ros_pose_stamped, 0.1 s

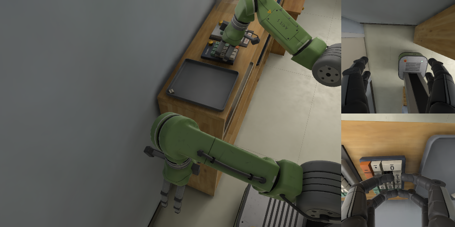R 489 -289 35, 32 3 -95, -3 100 2, 12, tips 18 -14 131, 18 13 131, -18 6 130, -18 -7 131. L 419 242 63, 0 0 -100, 0 -100 0, 126, tips 18 74 147, 18 -74 147, -18 -74 147, -18 74 147. Base. Camera 284 452 749, 31 -48 -82, -90 -43 -9
right_pose: {position: {x: 0.4886, y: -0.2894, z: 0.0348}, orientation: {x: -0.013, y: 0.987, z: 0.013, w: 0.161}}
right_gripper: {position: 0.0116}
right_thumb: {thumb_x: 0.0182, thumb_y: -0.0145, thumb_z: 0.1311}
right_index: {index_x: 0.0184, index_y: 0.0131, index_z: 0.1315}
right_middle: {middle_x: -0.0184, middle_y: 0.0056, middle_z: 0.1299}
right_ring: {ring_x: -0.0184, ring_y: -0.0072, ring_z: 0.1305}
left_pose: {position: {x: 0.4189, y: 0.2418, z: 0.0628}, orientation: {x: -1.000, y: 0.000, z: 0.001, w: 0.000}}
left_gripper: {position: 0.1261}
left_thumb: {thumb_x: 0.0184, thumb_y: 0.0740, thumb_z: 0.1466}
left_index: {index_x: 0.0184, index_y: -0.0741, index_z: 0.1465}
left_middle: {middle_x: -0.0184, middle_y: -0.0741, middle_z: 0.1465}
left_ring: {ring_x: -0.0184, ring_y: 0.0741, ring_z: 0.1465}
base: {forward: 0.0000, left: 0.0000, turn_left: 0.000}

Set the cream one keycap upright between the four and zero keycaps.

right_pose: {position: {x: 0.4882, y: -0.2888, z: 0.0340}, orientation: {x: -0.013, y: 0.987, z: 0.013, w: 0.161}}
right_gripper: {position: 0.0000}
right_thumb: {thumb_x: 0.0182, thumb_y: -0.0116, thumb_z: 0.1299}
right_index: {index_x: 0.0184, index_y: 0.0081, index_z: 0.1292}
right_middle: {middle_x: -0.0184, middle_y: 0.0031, middle_z: 0.1287}
right_ring: {ring_x: -0.0184, ring_y: -0.0041, ring_z: 0.1289}
left_pose: {position: {x: 0.4187, y: 0.2419, z: 0.0628}, orientation: {x: -1.000, y: 0.000, z: 0.001, w: 0.000}}
base: {forward: -0.0001, left: 0.0000, turn_left: 0.000}
